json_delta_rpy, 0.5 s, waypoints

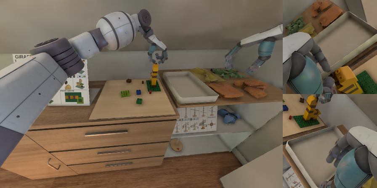R 758 -332 1090, 0 0 -100, 71 70 0, 45, tips 21 25 153, 30 90 154, 6 90 154. L 912 46 1036, 0 6 -100, -19 98 6, 4, tips 24 -40 134, 26 -76 136, 9 -54 93. Base. Camera 262 18 1249, 79 16 -59, 20 -98 0

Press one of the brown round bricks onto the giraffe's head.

{"right": {"position": {"x": -0.3, "y": 0.2, "z": 0.3}, "thumb": {"thumb_x": 0.1, "thumb_y": 0.1, "thumb_z": 0.0}, "index": {"index_x": 0.0, "index_y": 0.7, "index_z": 0.0}, "middle": {"middle_x": 0.0, "middle_y": -0.1, "middle_z": 0.0}}, "left": {"position": {"x": -5.5, "y": 2.8, "z": 9.7}, "grip": 0.03, "thumb": {"thumb_x": -0.1, "thumb_y": -0.3, "thumb_z": -0.1}, "index": {"index_x": -0.3, "index_y": 0.4, "index_z": -0.2}, "middle": {"middle_x": 0.0, "middle_y": -0.2, "middle_z": 0.5}}, "base": {"forward": 0.1, "left": 0.1, "turn_left": 0.0}}
